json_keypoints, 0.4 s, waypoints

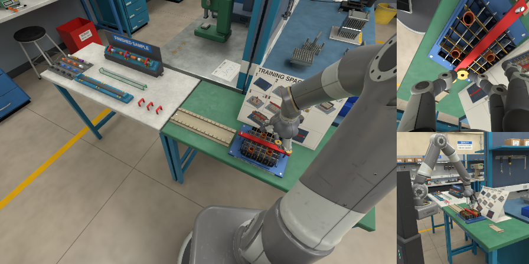R 490 -152 126, 6 -16 -98, 97 24 2, 22, tips 0 -25 175, 30 95 176, 0 21 177, -30 99 175. Base. Camera 12 164 815, 58 5 -81, 9 -100 0
{"arm": {"points": [482.7, -132.7, 243.9, 469.7, -157.2, 125.3, 510.7, -147.0, 126.2], "thumb": [0.0, -24.6, 175.5], "index": [30.3, 94.5, 176.2], "middle": [0.0, 20.9, 177.4], "ring": [-30.3, 99.0, 175.1]}, "base": [0.0, 0.0, 0.000]}

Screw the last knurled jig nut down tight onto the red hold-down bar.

{"arm": {"points": [510.6, -46.9, 243.8, 521.2, -71.4, 126.0, 540.3, -52.2, 126.9], "thumb": [0.0, -14.1, 172.2], "middle": [0.0, 3.9, 170.4], "ring": [-30.3, 98.8, 175.2]}}
